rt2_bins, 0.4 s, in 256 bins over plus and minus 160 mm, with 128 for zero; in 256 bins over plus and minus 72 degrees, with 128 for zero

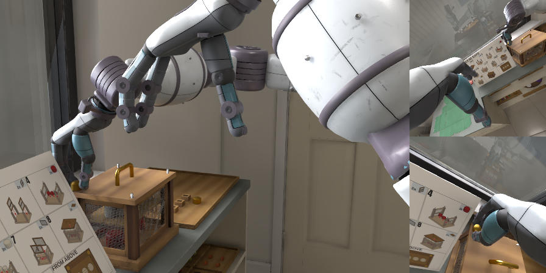R 838 224 189, -4 1 -100, 98 -19 -4, 18, tips 20 38 153, 34 76 155, 9 77 154. L 459 546 411, 0 1 -100, -100 2 0, 119, tips 21 14 152, 30 -130 154, 6 -130 154. Base. Camera 230 1171 543, 30 -93 -23, -95 -31 0

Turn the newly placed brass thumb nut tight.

0 128 129 128 128 128 71 250 128 129 128 128 127 128 128 127 128 128 128 128 128 128 128 0 128 128 128 128 128 128 128 128 128 128 128 128
